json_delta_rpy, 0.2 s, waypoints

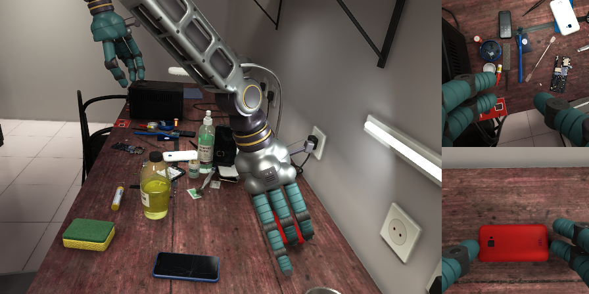R 1012 -173 36, 43 -6 -90, -14 -99 0, 115, tips 0 -73 232, 37 70 234, 0 70 234, -37 164 207. L 626 485 224, 32 -12 -94, -35 -94 1, 58, tips 0 44 232, 37 -42 235, 0 -42 235, -37 -163 208. Camera 656 -742 525, 26 86 -43, 97 -25 9

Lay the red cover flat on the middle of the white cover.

{"right": {"position": {"x": -0.7, "y": 0.2, "z": -6.0}, "rotation": {"roll": -0.1, "pitch": -0.2, "yaw": 0.0}, "thumb": {"thumb_x": 0.0, "thumb_y": -0.4, "thumb_z": -0.1}, "index": {"index_x": 0.0, "index_y": 0.7, "index_z": 0.0}, "middle": {"middle_x": 0.0, "middle_y": 0.7, "middle_z": 0.0}, "ring": {"ring_x": 0.0, "ring_y": -0.4, "ring_z": 0.0}}, "left": {"position": {"x": -1.2, "y": 0.2, "z": -1.9}, "rotation": {"roll": 0.0, "pitch": 0.2, "yaw": 0.1}, "thumb": {"thumb_x": 0.0, "thumb_y": 0.4, "thumb_z": 0.1}, "index": {"index_x": 0.0, "index_y": 0.2, "index_z": 0.1}, "middle": {"middle_x": 0.0, "middle_y": 0.2, "middle_z": 0.2}, "ring": {"ring_x": 0.0, "ring_y": -1.5, "ring_z": -0.9}}}
